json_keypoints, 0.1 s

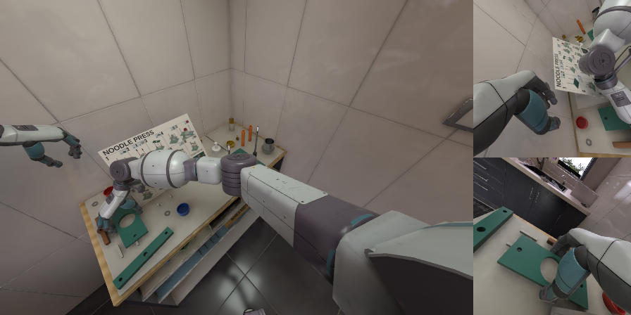R 526 370 852, -4 -1 -100, -50 86 1, 89, tips 21 4 153, 33 113 154, 9 113 154. L 658 467 1134, 13 16 -98, -76 65 0, 31, tips 22 -32 153, 34 -83 154, 9 -84 155. Base. Head -15 46. Camera 119 -21 1540, 67 -18 -72, -26 -97 0
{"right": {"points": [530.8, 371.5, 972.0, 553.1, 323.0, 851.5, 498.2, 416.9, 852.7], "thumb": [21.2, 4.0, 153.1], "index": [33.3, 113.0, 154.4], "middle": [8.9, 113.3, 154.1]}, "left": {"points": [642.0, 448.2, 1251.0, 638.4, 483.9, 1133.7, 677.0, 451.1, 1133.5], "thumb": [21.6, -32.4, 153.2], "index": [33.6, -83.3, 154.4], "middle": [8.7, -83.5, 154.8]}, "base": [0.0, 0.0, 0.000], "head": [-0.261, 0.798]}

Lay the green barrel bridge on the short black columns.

{"right": {"points": [531.0, 371.8, 972.0, 548.6, 330.8, 851.9, 503.4, 408.2, 852.3], "thumb": [22.8, 33.4, 151.6], "index": [32.9, 98.7, 154.8], "middle": [8.9, 99.9, 153.1]}, "left": {"points": [642.2, 448.2, 1251.0, 638.4, 484.0, 1133.7, 677.3, 450.9, 1133.4], "thumb": [21.8, -32.5, 153.2], "index": [34.0, -83.7, 154.9]}, "base": [0.1, -0.1, 0.000]}
